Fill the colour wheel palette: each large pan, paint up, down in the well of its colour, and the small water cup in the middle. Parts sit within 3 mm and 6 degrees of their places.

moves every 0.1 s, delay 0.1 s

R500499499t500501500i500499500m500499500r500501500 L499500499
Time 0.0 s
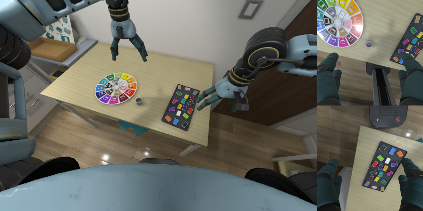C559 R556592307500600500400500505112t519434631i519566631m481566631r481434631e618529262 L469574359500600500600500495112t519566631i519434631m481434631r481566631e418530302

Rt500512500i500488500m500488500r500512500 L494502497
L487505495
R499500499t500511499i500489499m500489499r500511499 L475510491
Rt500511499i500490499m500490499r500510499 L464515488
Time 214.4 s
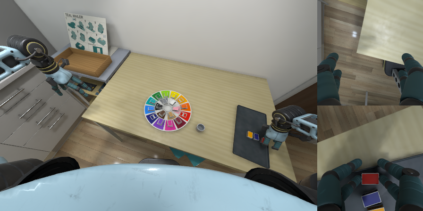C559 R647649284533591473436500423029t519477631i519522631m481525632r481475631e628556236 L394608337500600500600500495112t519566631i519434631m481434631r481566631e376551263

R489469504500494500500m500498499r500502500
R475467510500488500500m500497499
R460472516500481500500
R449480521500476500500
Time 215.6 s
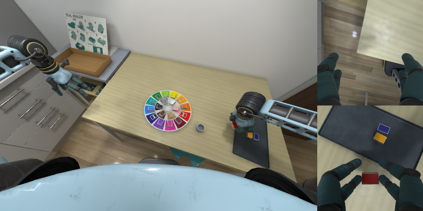C559 R603634305543590502505500400030t519477631i519523631m481525632r481476631e627559247 L394608337500600500600500495112t519566631i519434631m481434631r481566631e376551263

R438500525500471501500
R438500525500471501500m500496499
R438501525500472501500m500495499
R438501525500472501500e474509546
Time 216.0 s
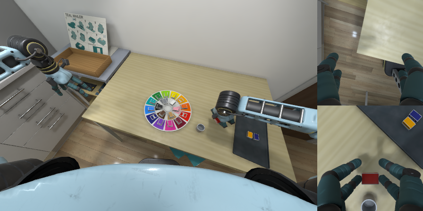C559 R582634314540590516539499408030t519477631i519523631m481524631r481476631e622563262 L394608337500600500600500495112t519566631i519434631m481434631r481566631e376551263

R438502525500472501500
R438503525501471501500m500495498r500505499
R437504524501471501500
R440507522501471501500
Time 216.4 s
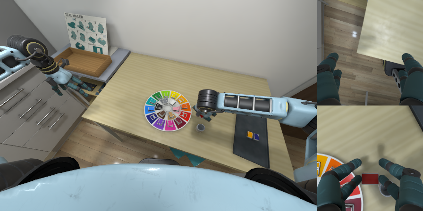C559 R563635322533591526563499423030t519477631i519523631m481524631r481476631e613566278 L394608337500600500600500495112t519566631i519434631m481434631r481566631e376551262

R446511520500473501500r500505498
R459516516500477501500m500495499
R474518510500482501500
R487516505501488501500
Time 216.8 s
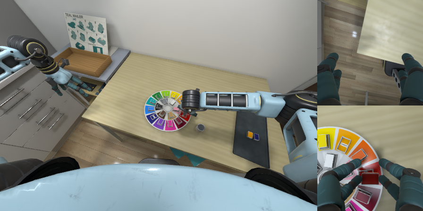C559 R542639330522591536586499449031t519477631i519523631m481524631r481476631e602570288 L394608337500600500600500495112t519566631i519434631m481434631r481566631e376551262

R496510501501493501500m500494499
R500504500
Rr500506499
hold
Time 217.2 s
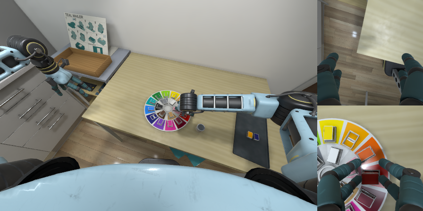C559 R540643331519591538590500457031t519477631i519523631m481524631r481476631e600571289 L394608337500600500600500495112t519566631i519434631m481434631r481566631e376551262

hold
Rm500494499
hold
R502500498
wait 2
R501499499
